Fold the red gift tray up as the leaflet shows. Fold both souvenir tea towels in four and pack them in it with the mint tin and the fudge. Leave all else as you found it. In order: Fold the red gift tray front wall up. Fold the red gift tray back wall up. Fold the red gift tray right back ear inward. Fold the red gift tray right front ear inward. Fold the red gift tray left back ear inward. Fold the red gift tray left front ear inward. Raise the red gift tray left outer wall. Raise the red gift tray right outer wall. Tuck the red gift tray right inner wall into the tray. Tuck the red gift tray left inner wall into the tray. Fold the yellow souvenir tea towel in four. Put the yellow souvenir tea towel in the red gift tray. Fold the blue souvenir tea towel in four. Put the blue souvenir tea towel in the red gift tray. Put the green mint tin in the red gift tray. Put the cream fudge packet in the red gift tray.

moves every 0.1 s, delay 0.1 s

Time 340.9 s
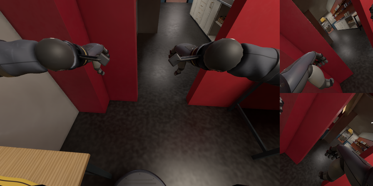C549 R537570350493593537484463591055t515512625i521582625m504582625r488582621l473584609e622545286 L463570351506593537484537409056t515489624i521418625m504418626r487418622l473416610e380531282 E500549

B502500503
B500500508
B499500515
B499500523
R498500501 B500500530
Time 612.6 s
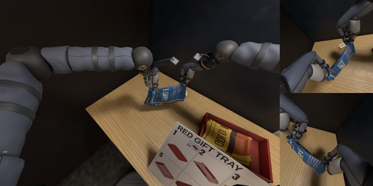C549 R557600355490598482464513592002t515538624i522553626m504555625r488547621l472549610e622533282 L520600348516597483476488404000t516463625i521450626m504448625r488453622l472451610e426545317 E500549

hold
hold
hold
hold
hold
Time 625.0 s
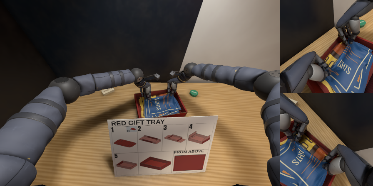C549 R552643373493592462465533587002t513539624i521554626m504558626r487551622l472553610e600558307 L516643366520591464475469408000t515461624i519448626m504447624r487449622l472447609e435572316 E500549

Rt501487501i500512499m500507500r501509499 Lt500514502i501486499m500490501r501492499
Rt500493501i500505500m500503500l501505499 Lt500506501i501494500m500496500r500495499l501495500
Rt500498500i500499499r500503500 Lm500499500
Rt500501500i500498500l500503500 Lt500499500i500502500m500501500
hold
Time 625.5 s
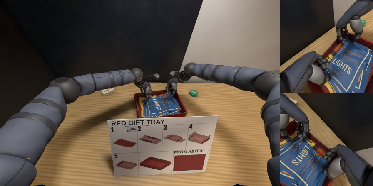C549 R552643373493592462465533587024t515527624i521566625m504566625r488566622l473567609e600558307 L516643366520591464475469408023t515472625i522434626m504434625r487434622l473433610e435572316 E500549

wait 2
L500499500
R500497501 L500497501
R500495502 L500495501
R499494502 L500494501
R499493501 L500493502
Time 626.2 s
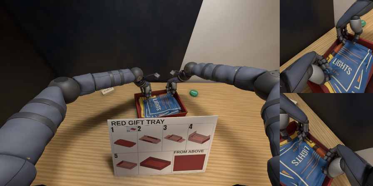C549 R552642374493592462465533587023t515528624i521566625m504566625r488566622l472568609e599557307 L516642366520591464475469408022t515472625i521435625m504434625r487434622l473433610e435572316 E500549

R499489502501500500500 L499489502501500500500
R500486502502500500500 L499486502502500500500
R500485501502500500500 L499484502502500500500
R500485501502500501500e504489499 L500485501502500500500
R500490501 L500491501
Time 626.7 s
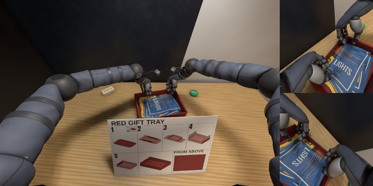C549 R552636375493593464465532588023t515528624i521566625m504566625r488566622l472568609e601554306 L515636368520592466475471408022t515472625i521435625m504434625r487434622l473433610e434569317 E500549

L500497500
hold
hold
hold
hold
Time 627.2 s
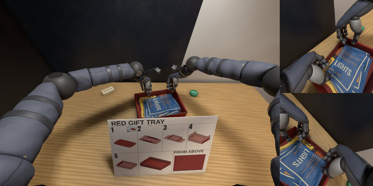C549 R552634375493593465464530588023t515528624i521566625m504566625r488566622l472568609e601552306 L515634368520592467475472407022t515472625i521435625m504434625r487434622l473433610e433568317 E500549

R499503497500499499500 L498499491499500502500t500508500i500492500m500492500r500492500l500491500
R498507494501498499500 L497497482498499504500t500516500i500483500m500484500r500484500l500484500
R498508492501497499500 L496495479498499504500t500524500i500476500m500478500r500478500l499480500
R498508492500497498500 L496494479497499504500t500527500i500474500m500475500r501480501l500480497e494488501
R498508492500497498500 L496495478497500504500t500527498i500475499m500475500r500475500l501482494e495489501
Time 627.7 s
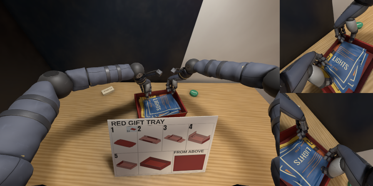C549 R552637373495594465462530587023t515528624i521566625m504566625r488566622l472568609e602553306 L514633361516592464478468408059t515490625i521415626m504416626r487416622l472414610e431566317 E500549

R498508493501497499500 L496495479497500504500m500481500l500485493
R498508493501497499500 L496496479497499504500m500489499r500487499
R498508492500497499500 L496495479497499505500
R498507492500497499500 L496495478497500505500
R498507493501497499500 L498496479497500504500
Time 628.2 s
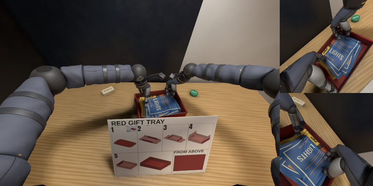C549 R551641369499594466458531585023t515528624i521566625m504566625r488566622l472568609e602554305 L512630349508591460482462409096t515513623i521396625m504394625r488393622l472398603e428561317 E500549

R499506496 L503498480496497504500
R500504498 L508499481496495504500
R500503500 L511499482496495503500
R500504500 L512499482496495503500
R500504500 L511499482496495504500e514497502
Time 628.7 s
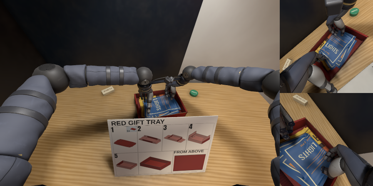C549 R550644367501594467456530585023t515528624i521566625m504566625r488566622l472568609e602555305 L514629338505589454491455411096t515513623i521396625m504393625r488393622l472398603e431560317 E500549

R500503500500500499500 L511500482496494504500e515497502
R500503500 L511500482496494503500e516499502
R500503500 L511499482496495503500e513500501
R500503500 L511499482496495503500e514498501
R500503500 L511501483496495503500e517500501
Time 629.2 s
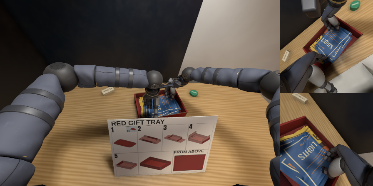C549 R550646367502594467457531585023t515528624i521566625m504566625r488566622l472568609e602556305 L520629328505586448503448414096t515513623i521396625m504393625r488393622l472398603e439559318 E500549

R500504500 L512505490497497502500
R500503500 L514509497
R500504500 L515512501
R500504500 L515513502
R499504499 L514513501
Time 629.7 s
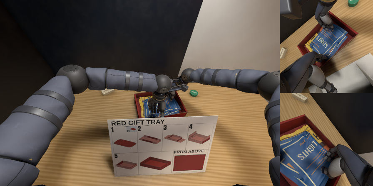C549 R550648367502594467457531585023t515528624i521566625m504566625r488566622l472568609e601557306 L528632325505584445507445417096t515513623i521396625m504393625r488393622l472398603e447561318 E500549

R500503499 L513512501e513513497
L508508501e509510498
Le502505499
hold
R499500500
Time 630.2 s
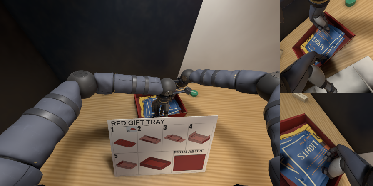C549 R550649367502594467457531585023t515528624i521566625m504566625r488566622l472568609e601558306 L532637325505584446507445417096t515513623i521396625m504393625r488393622l472398603e453566317 E500549

L500500500
R500501500 L501505500
R500502500 L501511500e502512498
R500504500 L500514500e501516497
R500504500 L500514499e500517496
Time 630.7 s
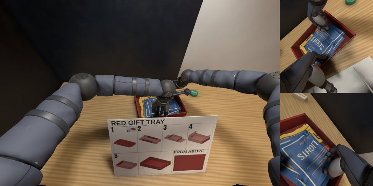C549 R550649367502594467457531585023t515528624i521566625m504566625r488566622l472568609e601558306 L532640325505584446507445417096t515513623i521396625m504393625r488393622l472398603e453568317 E500549

R500503500 L501514500e502515496
R500503500 L501514500e502514496
R500503500 L501511500e500513496
R500503500 L500507500e500511497
R500503499 L499506500e500510497
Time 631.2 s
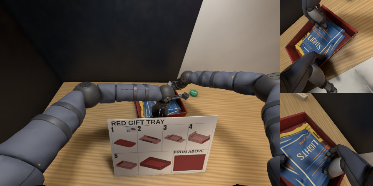C549 R550651367502594467457531585023t515528624i521566625m504566625r488566622l472568609e600559306 L533647325505584445507445417096t515513623i521396625m504393625r488393622l472398603e454577315 E500549

R500503499 L499505500e500509497
Le501506498
Rm500499500 L500501499
hold
hold
